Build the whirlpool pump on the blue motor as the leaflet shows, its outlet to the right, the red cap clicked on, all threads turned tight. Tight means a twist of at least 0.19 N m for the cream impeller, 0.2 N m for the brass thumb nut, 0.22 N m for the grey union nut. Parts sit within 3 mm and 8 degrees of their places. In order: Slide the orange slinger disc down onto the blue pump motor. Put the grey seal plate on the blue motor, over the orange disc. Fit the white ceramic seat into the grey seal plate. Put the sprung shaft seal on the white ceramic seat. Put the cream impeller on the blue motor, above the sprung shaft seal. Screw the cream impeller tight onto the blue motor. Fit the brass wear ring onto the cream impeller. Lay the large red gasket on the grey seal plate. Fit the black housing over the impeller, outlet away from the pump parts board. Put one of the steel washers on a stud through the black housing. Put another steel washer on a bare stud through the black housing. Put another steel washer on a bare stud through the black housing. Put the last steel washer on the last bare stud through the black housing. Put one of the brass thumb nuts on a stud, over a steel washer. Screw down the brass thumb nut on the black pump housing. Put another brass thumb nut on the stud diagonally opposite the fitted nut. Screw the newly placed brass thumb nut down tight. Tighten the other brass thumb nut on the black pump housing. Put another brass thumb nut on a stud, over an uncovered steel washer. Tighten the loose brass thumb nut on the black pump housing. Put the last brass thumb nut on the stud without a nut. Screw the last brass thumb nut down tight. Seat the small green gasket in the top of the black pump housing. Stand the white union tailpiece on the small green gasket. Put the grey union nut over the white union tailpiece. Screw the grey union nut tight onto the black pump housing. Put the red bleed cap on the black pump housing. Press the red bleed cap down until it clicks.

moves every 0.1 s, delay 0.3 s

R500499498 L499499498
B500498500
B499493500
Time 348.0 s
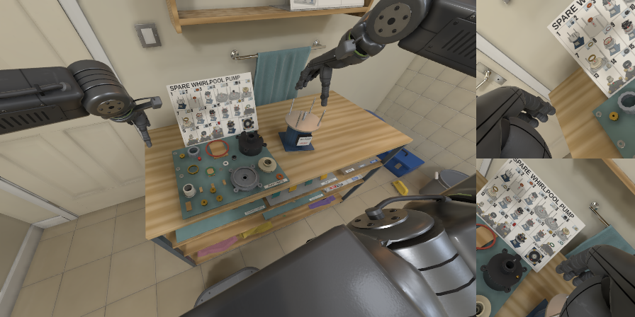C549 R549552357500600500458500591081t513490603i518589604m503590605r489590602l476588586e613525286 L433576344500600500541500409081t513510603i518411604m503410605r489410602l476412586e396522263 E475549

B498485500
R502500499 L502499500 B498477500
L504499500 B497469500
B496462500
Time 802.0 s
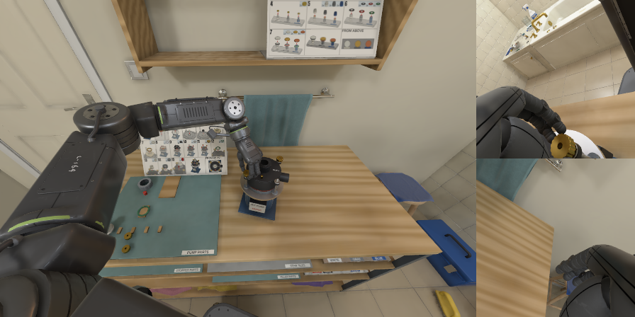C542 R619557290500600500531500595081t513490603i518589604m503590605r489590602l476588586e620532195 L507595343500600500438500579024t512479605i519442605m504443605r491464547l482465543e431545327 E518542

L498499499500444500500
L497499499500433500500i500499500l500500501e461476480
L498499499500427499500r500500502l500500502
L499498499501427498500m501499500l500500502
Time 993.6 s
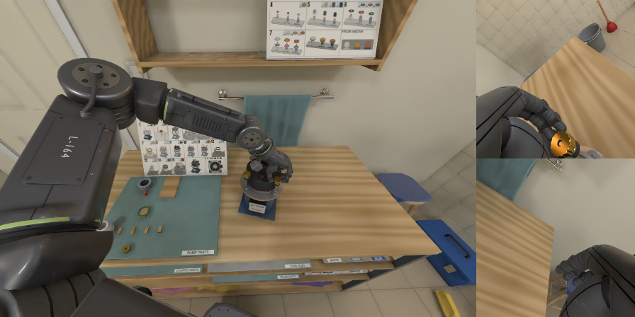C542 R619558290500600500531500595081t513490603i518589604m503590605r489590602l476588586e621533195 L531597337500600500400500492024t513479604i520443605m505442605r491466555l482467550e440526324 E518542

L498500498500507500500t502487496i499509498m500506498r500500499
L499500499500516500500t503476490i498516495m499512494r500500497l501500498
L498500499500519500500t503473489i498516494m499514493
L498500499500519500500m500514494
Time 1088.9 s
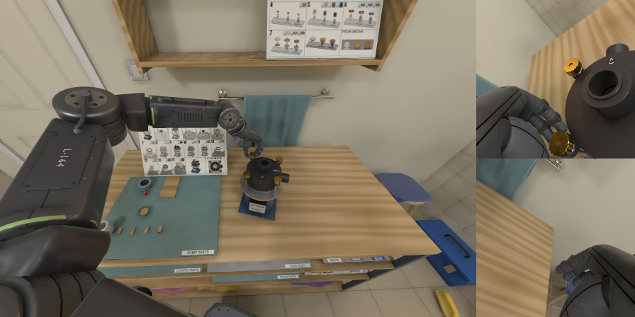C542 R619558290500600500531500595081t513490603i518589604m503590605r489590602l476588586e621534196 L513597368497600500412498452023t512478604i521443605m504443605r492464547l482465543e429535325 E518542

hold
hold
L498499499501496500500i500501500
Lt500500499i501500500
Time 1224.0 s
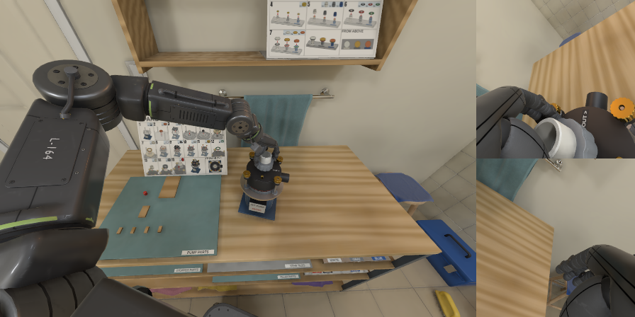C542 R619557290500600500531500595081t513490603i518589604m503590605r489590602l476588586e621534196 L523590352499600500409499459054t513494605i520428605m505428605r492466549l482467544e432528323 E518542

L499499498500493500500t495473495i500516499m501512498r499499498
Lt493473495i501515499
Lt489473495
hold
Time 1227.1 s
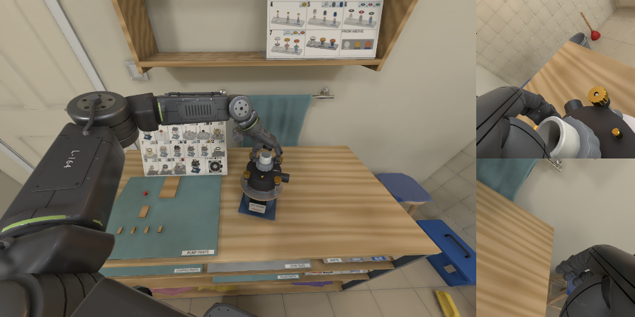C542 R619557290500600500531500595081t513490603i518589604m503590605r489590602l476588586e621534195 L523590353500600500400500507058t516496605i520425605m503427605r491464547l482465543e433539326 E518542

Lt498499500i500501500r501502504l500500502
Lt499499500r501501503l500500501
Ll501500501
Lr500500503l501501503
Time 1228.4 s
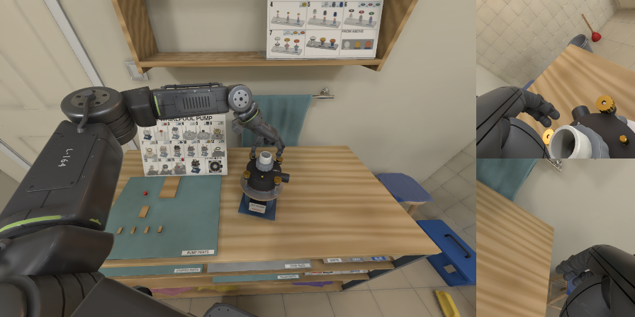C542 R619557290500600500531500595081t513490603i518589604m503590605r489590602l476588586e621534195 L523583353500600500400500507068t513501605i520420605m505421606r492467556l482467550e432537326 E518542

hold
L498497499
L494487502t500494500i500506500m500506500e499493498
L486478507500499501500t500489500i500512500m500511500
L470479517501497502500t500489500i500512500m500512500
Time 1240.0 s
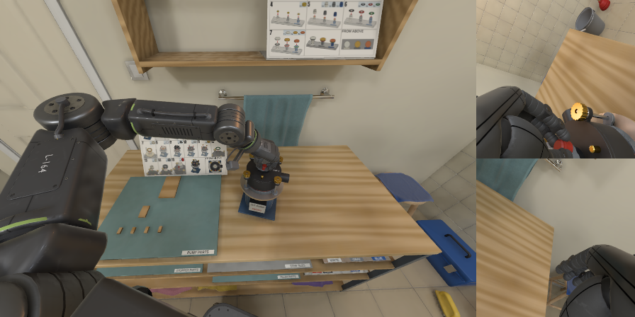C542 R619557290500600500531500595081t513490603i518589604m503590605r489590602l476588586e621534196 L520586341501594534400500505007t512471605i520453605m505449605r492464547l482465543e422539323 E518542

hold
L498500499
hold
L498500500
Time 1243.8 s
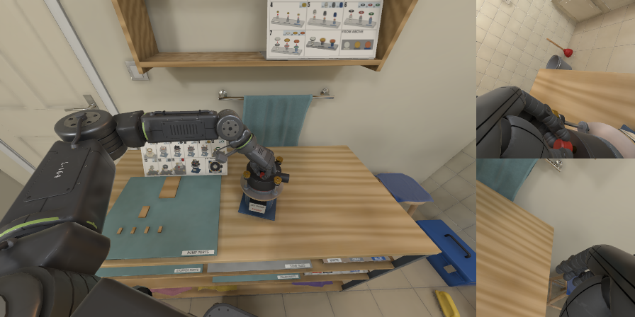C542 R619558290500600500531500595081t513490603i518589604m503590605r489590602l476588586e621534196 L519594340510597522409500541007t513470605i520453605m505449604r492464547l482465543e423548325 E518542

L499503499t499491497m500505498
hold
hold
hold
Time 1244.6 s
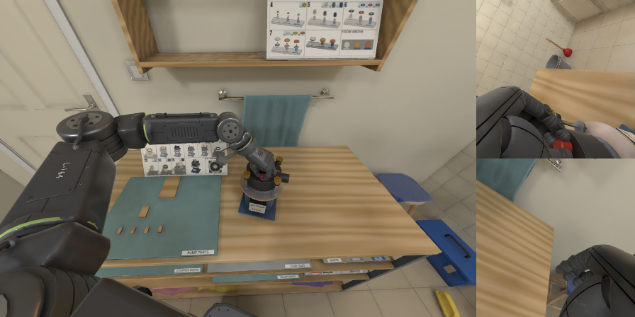C542 R619558290500600500531500595081t513490603i518589604m503590605r489590602l476588586e621534196 L519596340510597522409500541007t512471604i520453605m505449604r492464547l482465543e423549325 E518542

Lt500501500i500499500m500499500
Lt500501500
Lt500501500i500498500m500498500
Lt500502500i500497500m500498500
Lt500505500i500494500m500495500
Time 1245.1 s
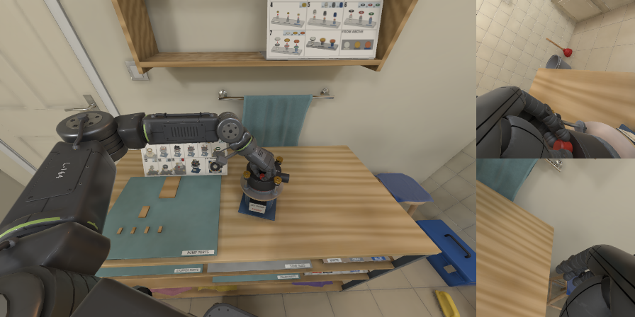C542 R619558290500600500531500595081t513490603i518589604m503590605r489590602l476588586e621534196 L519596340510597522409500541009t512472605i520453604m505448604r492464547l482465543e423549325 E518542

Lt500506500i500493501m500494501r500501504l501502502
Lt501505500m500496501r500501503l500502505
Lm501500501r500501506l500501503
Li500498500r500501504l500500502
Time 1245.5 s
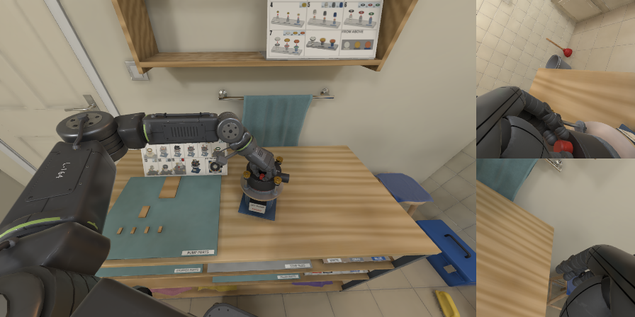C542 R619558290500600500531500595081t513490603i518589604m503590605r489590602l476588586e621534196 L519596340510597522409500541014t512474605i520449605m505446604r492464547l482465543e423549325 E518542

Lr500501504l500500501
Lr500500502
Lr500500502l500500501
Ll500500501
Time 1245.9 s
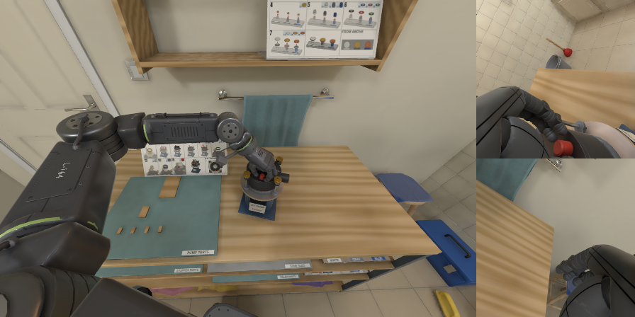C542 R619558290500600500531500595081t513490603i518589604m503590605r489590602l476588586e621534196 L519596340510597522409500541023t513479605i520444605m505443606r492466553l482467546e423549325 E518542

L499496500l500500501
L499492500l500500501
L499487499l501500501
L499484499l501500502
L499487499
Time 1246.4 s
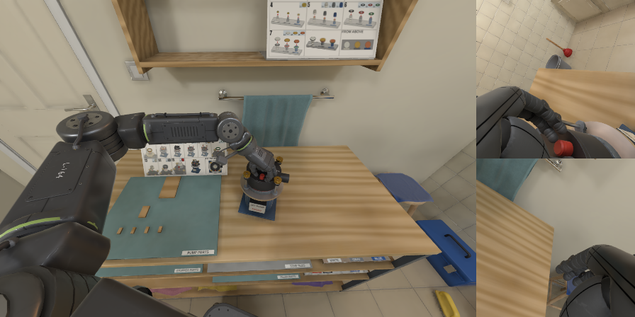C542 R619558290500600500531500595081t513490603i518589604m503590605r489590602l476588586e621534196 L519596340510597522409500541023t513479605i520443605m506443606r492466556l482467548e423549325 E518542

Ll500500501
hold
hold
hold
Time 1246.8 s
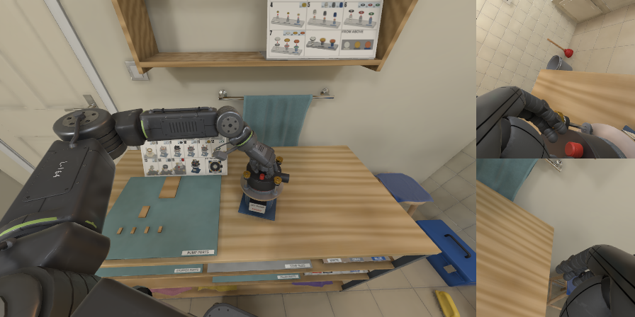C542 R619558290500600500531500595081t513490603i518589604m503590605r489590602l476588586e621534196 L519592340510597522409500541023t513479605i520443605m506443606r492466556l482467550e423547324 E518542

L498499499t500495500i500505500m500505500
L498498499t500494500m500506500
Li500505500m500506500
Lt500495500i500505500m500506500
Lt500495500i500505500m500505500
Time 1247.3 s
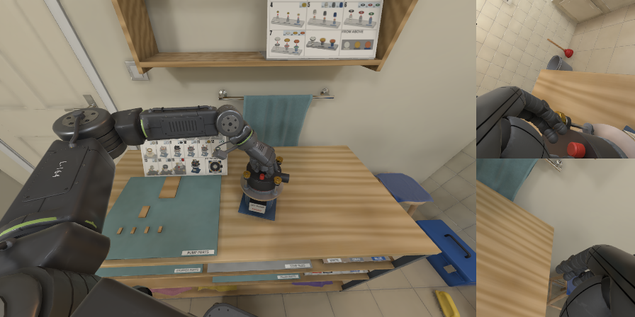C542 R619558290500600500531500595081t513490603i518589604m503590605r489590602l476588586e621534196 L519591340510597522409500541019t513477605i520445605m506445606r492466556l482467550e423547324 E518542

Lm500502500
Lt500491497i499504498m499505497r500500499
Lt500499500i500502500m500501500r499500500
Lt500499500r499500500
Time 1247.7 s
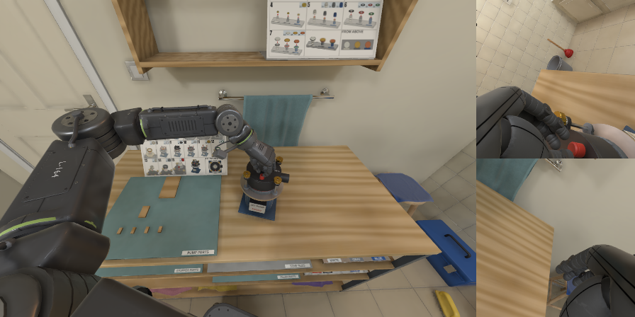C542 R619558290500600500531500595081t513490603i518589604m503590605r489590602l476588586e621534196 L519591340510597522409500541007t513471605i520451606m506452606r492466556l482467550e423547324 E518542

L499499501t500502501r500500501
L498499502m500499500
L498499504r501500500
L498500504
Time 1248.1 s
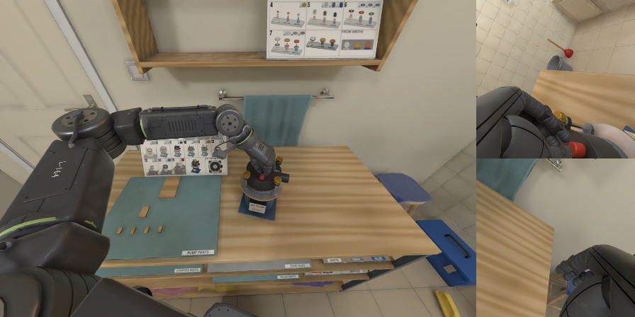C542 R619558290500600500531500595081t513490603i518589604m503590605r489590602l476588586e621534196 L519591340510597522409500541002t513468604i520453605m506454606r491466555l482467550e423547324 E518542

L498500504
L498500503
L498499502
hold
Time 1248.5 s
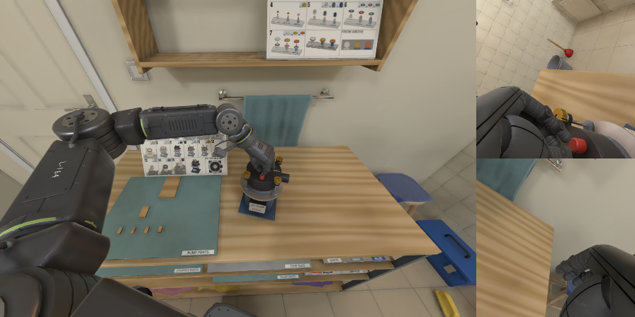C542 R619558290500600500531500595081t513490603i518589604m503590605r489590602l476588586e621534196 L519591342510597521409500541002t513468604i520453606m505453605r492466556l482467550e423547324 E518542

hold
hold
hold
L499501499
L499502499
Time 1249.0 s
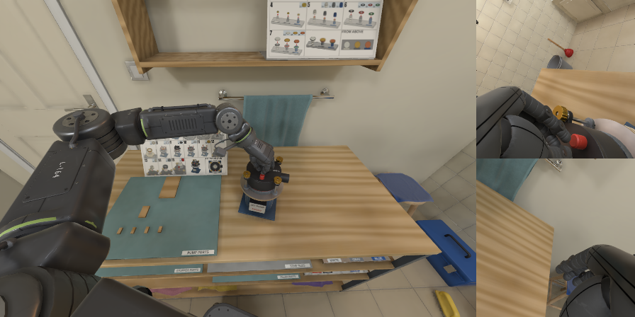C542 R619558290500600500531500595081t513490603i518589604m503590605r489590602l476588586e621534196 L518591342510597521409500541002t513468604i520453606m505453605r492466556l482467550e423547324 E518542

L499503499
L499503499
hold
L499502499
L499502499
hold
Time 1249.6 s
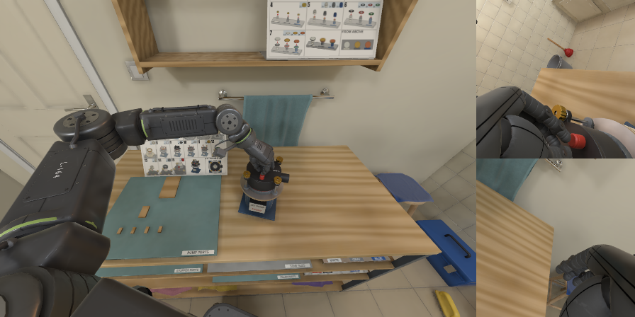C542 R619558290500600500531500595081t513490603i518589604m503590605r489590602l476588586e621534196 L518592342510597522409500541002t513468604i520453606m505453605r492466556l482467550e423548324 E518542

L499502499
hold
L499502499
L499502499
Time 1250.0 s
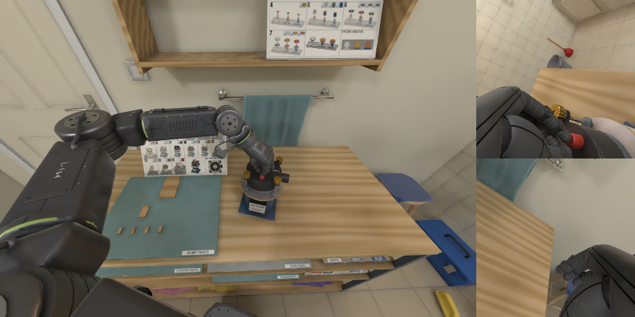C542 R619558290500600500531500595081t513490603i518589604m503590605r489590602l476588586e621534196 L518592342510597522409500541002t513468604i520453606m505453605r492466556l482467550e423548325 E518542

hold
L499503499i500499500
hold
L498504500
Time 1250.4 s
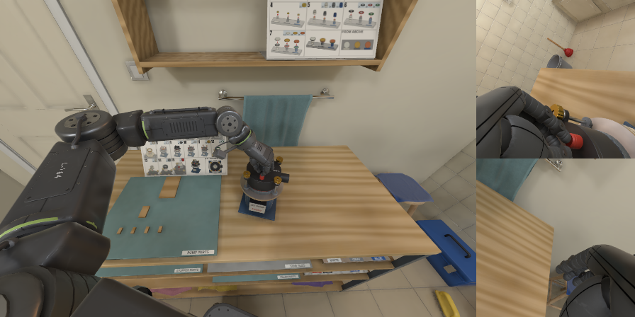C542 R619558290500600500531500595081t513490603i518589604m503590605r489590602l476588586e621534196 L518593342510597522409500541002t513468604i520454605m505453605r492466556l482467550e423548325 E518542

L498504500
L498504500i501497501
L498505500
hold
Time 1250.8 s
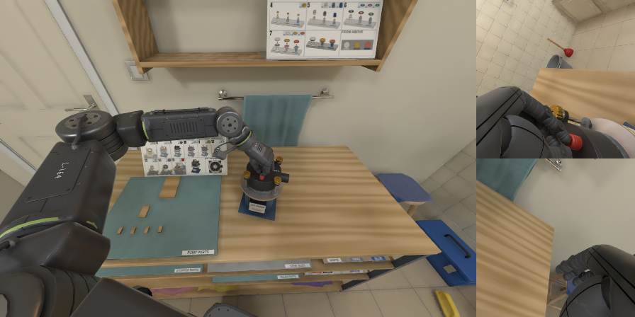C542 R619558290500600500531500595081t513490603i518589604m503590605r489590602l476588586e621534196 L519593342510597521409500541001t513468604i519455605m505453605r492466556l482467550e423548325 E518542

L498505500
Li501496502
L498500500500500500500i501495502
hold
Li502494502
hold
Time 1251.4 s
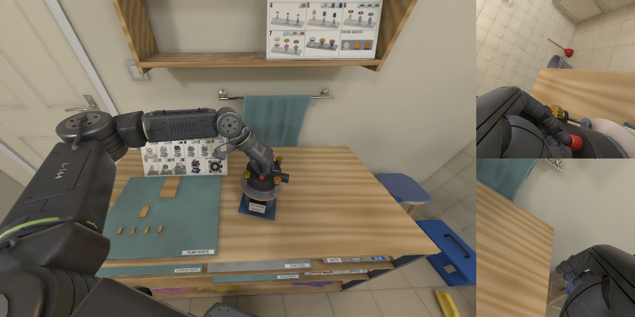C542 R619558290500600500531500595081t513490603i518589604m503590605r489590602l476588586e621535196 L519593342510597521409501541001t513468604i519456604m505453605r492466556l482467550e423549325 E518542

hold
Li501495501
L499501499
L499499499
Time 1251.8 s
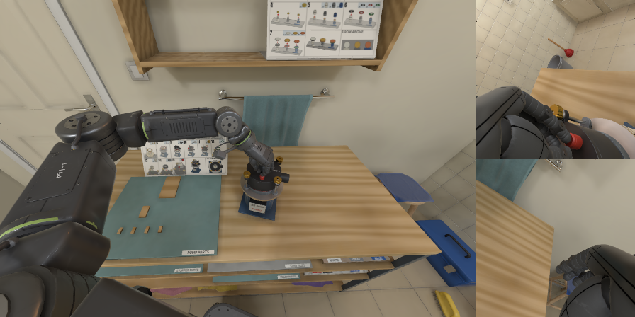C542 R619558290500600500531500595081t513490603i518589604m503590605r489590602l476588586e621534196 L518593342510597521409501541002t513468604i520454605m505453605r492466556l482467550e423549325 E518542

L499498499500501501500
L500497499503504502500
L500497500507508504500
L501497500511512505500i500500501
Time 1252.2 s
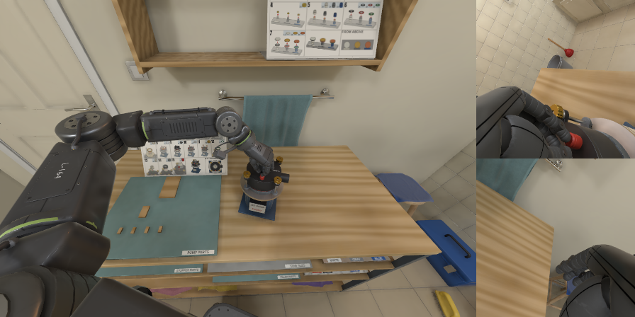C542 R619558290500600500531500595081t513490603i518589604m503590605r489590602l476588586e621534196 L518593342510597521409501541002t513468604i520453605m505453605r492466556l482467550e423548325 E518542

L501497500512514506500i499503499
L501499499510511504500i499504499
L500501499
hold
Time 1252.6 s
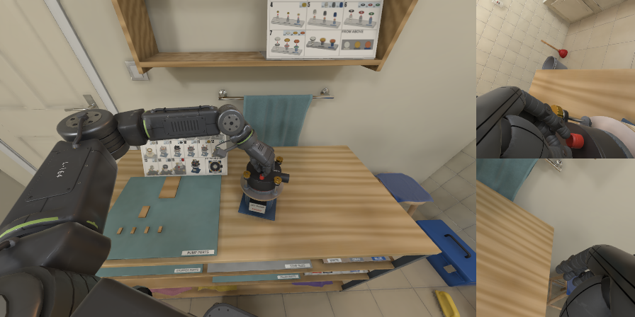C542 R619558290500600500531500595081t513490603i518589604m503590605r489590602l476588586e621534195 L519592342509596526412495547004t513468604i521449607m505453605r492466556l482467550e424547325 E518542

L498502499i500501500
hold
hold
hold
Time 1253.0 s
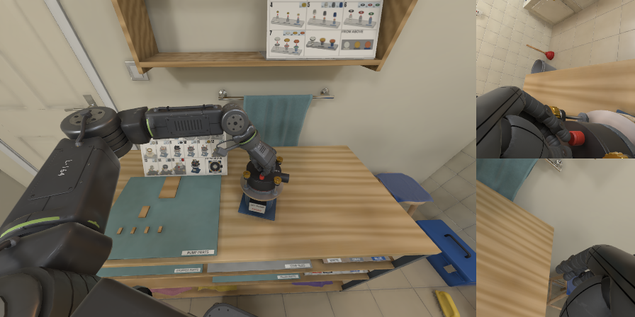C542 R619558290500600500531500595081t513490603i518589604m503590605r489590602l476588586e621534196 L519592343508594533417488554002t513468604i520453606m505453605r492466556l482467550e426547326 E518542

L499501500
Li500499500
L499503500
L499504500
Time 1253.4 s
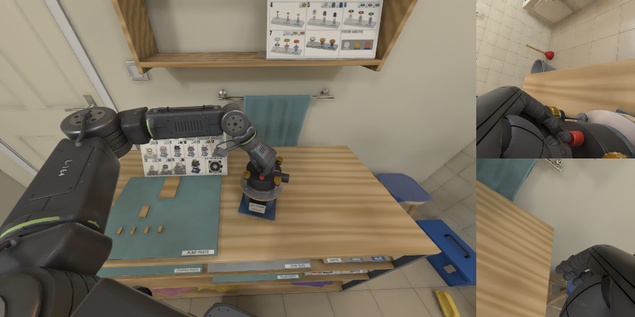C542 R619558290500600500531500595081t513490603i518589604m503590605r489590602l476588586e621534196 L519593343508594533417488555002t513468604i520454605m505453605r492466556l482467550e425547326 E518542

L499505500
hold
L498505501i501497501
L498505501
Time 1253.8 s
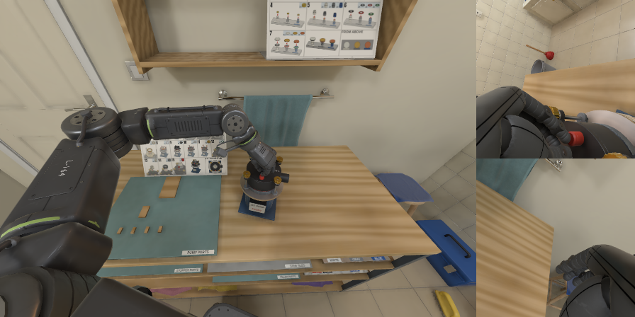C542 R619558290500600500531500595081t513490603i518589604m503590605r489590602l476588586e621534196 L519593343508594533417488555002t513468604i520455605m505453605r492466556l482467550e426547326 E518542

L498505501
L498505501i501496501
L498506501i501495502
hold
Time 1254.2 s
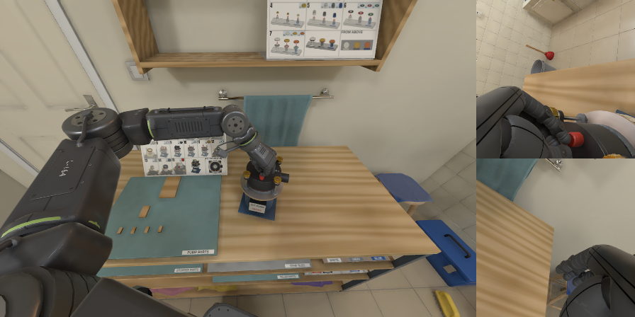C542 R619558290500600500531500595081t513490603i518589604m503590605r489590602l476588586e621535196 L519593343508594533417488555001t513468604i519456604m505453605r492466556l482467550e426547326 E518542

Li501494502
Li502493503
Li502492503
hold
Li502491503
Li502490503
hold
Li503489503
L498503501t500504500i503485502m500496500
L498494501t500510500i503477501m500491500
L497482500t500515500i503471500m500486500
L496466496499499500500t500518500i503465498m500483500
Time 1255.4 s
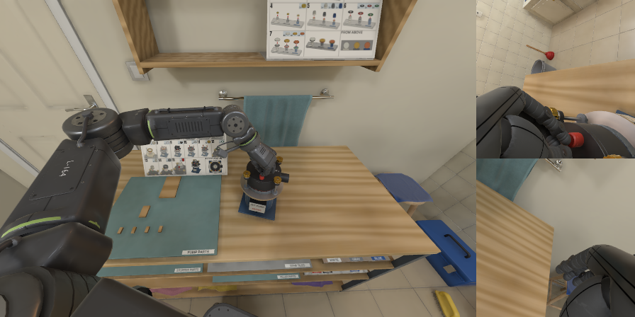C542 R619558290500600500531500595081t513490603i518589604m503590605r489590602l476588586e621535196 L519593343509594533417488555001t513468604i519456605m505453605r492466556l482467550e426548326 E518542

L492455490497496500500t500519500i499478498m500482500
L484454478493491499500t500516500i498493500m500484500e484480491
L476461468489486498500i498503502m500490500e473482486
L470471462487483498500
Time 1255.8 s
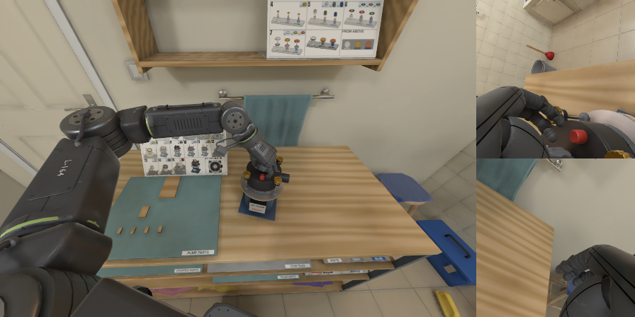C542 R619558290500600500531500595081t513490603i518589604m503590605r489590602l476588586e621534195 L519589342508594533417488554034t513481605i522429605m505440605r492466556l482467550e425546325 E518542

L469478462486482499500
L471484464487484500500
L475487468488486500500
L479490473490488500500
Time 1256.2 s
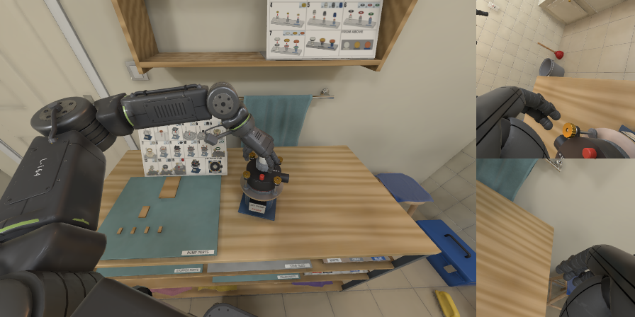C542 R619558290500600500531500595081t513490603i518589604m503590605r489590602l476588586e621535196 L513577335506596526411494545060t513496605i520423605m506425605r492466556l482467550e419540322 E518542

L483492478492490500500
L489495486
hold
hold
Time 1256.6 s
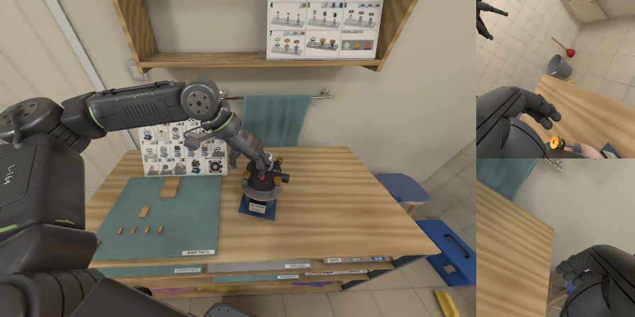C542 R619558290500600500531500595081t513490603i518589604m503590605r489590602l476588586e621535196 L505572324504599514405499531060t513497605i520424606m506424605r492466556l482467550e410539317 E518542

hold
hold
hold
hold
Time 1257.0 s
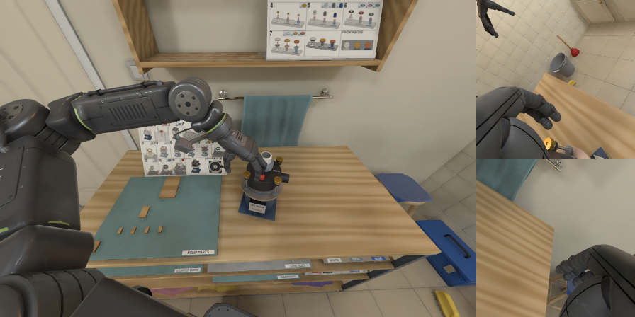C542 R619558290500600500531500595081t513490603i518589604m503590605r489590602l476588586e621535196 L503571321503599510403500525060t513497605i520424606m506424605r492466556l482467550e407539315 E518542

hold
hold
hold
hold
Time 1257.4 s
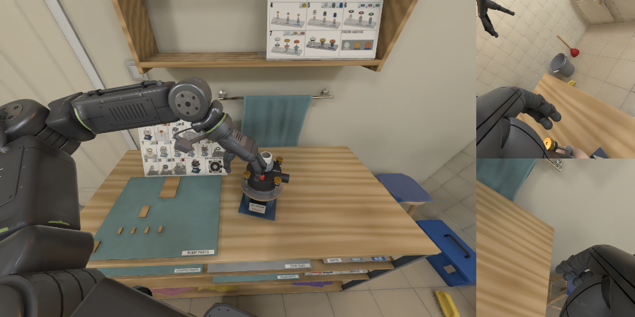C542 R619558290500600500531500595081t513490603i518589604m503590605r489590602l476588586e621535196 L503571321503599510403500525060t513497605i520424606m506424605r492466556l482467550e407539315 E518542

hold
hold
hold
hold
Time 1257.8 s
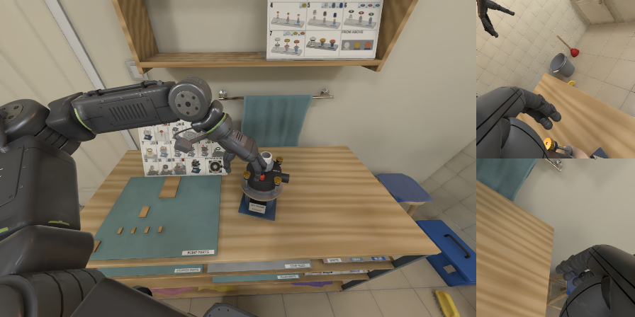C542 R619558290500600500531500595081t513490603i518589604m503590605r489590602l476588586e621535196 L503571321503599510403500525060t513497605i520424606m506424605r492466556l482467550e407539315 E518542

done
